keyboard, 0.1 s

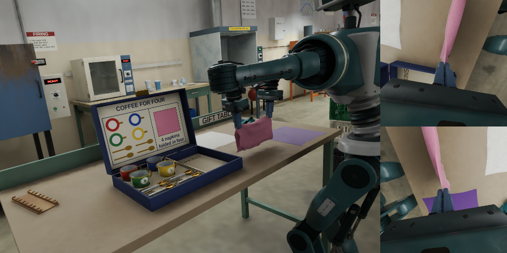R 349 300 1292, -10 99 -8, -64 -1 77, 2. L 177 300 1147, 9 99 9, 65 1 -76, 2. Base. Camera 449, -2 24 97, 100 10 0

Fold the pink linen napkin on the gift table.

R> a4 w4 z3 L> a4 w3 x2
